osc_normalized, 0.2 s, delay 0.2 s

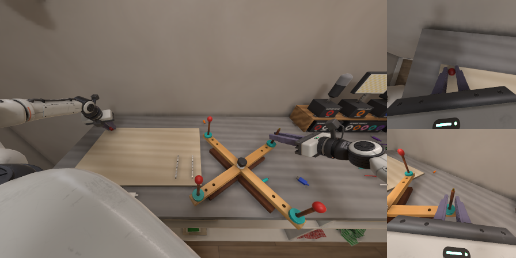R 707 -3 124, 41 78 -47, 88 -47 0, 22. L 341 808 30, 31 39 -87, 79 -62 0, 23. Base. Head 36 40. Camera 139 49 528, 62 44 -64, 58 -81 0

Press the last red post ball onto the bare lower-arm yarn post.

[0.000, 0.000, 0.000, 0.000, 0.000, 0.000, 0.99, 0.002, -0.003, 0.037, 0.000, 0.000, 0.000, 1.00, 0.000, 0.000, 0.000, 0.000, 0.000]
